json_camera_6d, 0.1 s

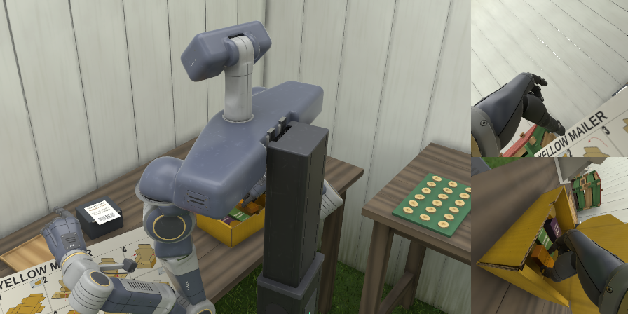R 45 162 1854, -39 59 71, -69 33 -65, 18, tips 15 24 124, 15 68 125, 6 45 62, -10 43 56, -22 42 51. L -401 179 1203, -54 14 83, 18 98 -5, 72, tips 15 12 123, 15 -106 123, 6 -44 75, -10 -40 66, -21 -39 60. Base. Camera 1904, 0 -87 -50
{"right": {"position": [0.045, 0.162, 1.854], "rotation": [0.616, 0.737, -0.278, -0.686, 0.328, -0.649], "gripper": 0.018, "thumb": [0.015, 0.024, 0.124], "index": [0.015, 0.068, 0.125], "middle": [0.006, 0.045, 0.062], "ring": [-0.010, 0.043, 0.056], "little": [-0.022, 0.042, 0.051]}, "left": {"position": [-0.401, 0.179, 1.203], "rotation": [0.821, -0.122, 0.558, 0.179, 0.983, -0.048], "gripper": 0.072, "thumb": [0.015, 0.012, 0.123], "index": [0.015, -0.106, 0.123], "middle": [0.006, -0.044, 0.075], "ring": [-0.010, -0.040, 0.066], "little": [-0.021, -0.039, 0.060]}, "base": [0.000, 0.000, 0.000]}

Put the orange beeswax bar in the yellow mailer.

{"right": {"position": [0.045, 0.173, 1.860], "rotation": [0.616, 0.737, -0.278, -0.686, 0.330, -0.648], "gripper": 0.002, "thumb": [0.016, 0.037, 0.121], "index": [0.017, 0.055, 0.122], "middle": [0.006, 0.045, 0.063], "ring": [-0.011, 0.044, 0.055], "little": [-0.022, 0.042, 0.051]}, "left": {"position": [-0.401, 0.179, 1.203], "rotation": [0.821, -0.123, 0.557, 0.180, 0.983, -0.048], "gripper": 0.072, "thumb": [0.015, 0.011, 0.123], "index": [0.015, -0.105, 0.124], "middle": [0.006, -0.043, 0.075], "ring": [-0.010, -0.040, 0.067], "little": [-0.021, -0.038, 0.061]}, "base": [0.000, 0.000, 0.000]}
